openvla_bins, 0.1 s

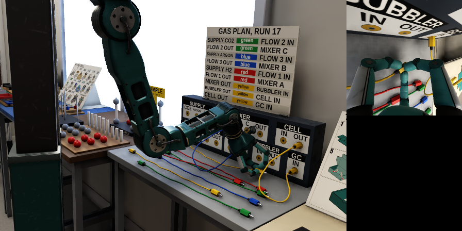R 299 188 1137, 59 81 -1, 12 -10 -99, 11, tips 0 -14 137, 7 4 134, -16 9 137. Base. Camera 456, 3 -97 -22

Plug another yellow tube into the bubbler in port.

128 120 126 127 120 125 0 128 128 128 128 128 128 128 128 128 128 128 128
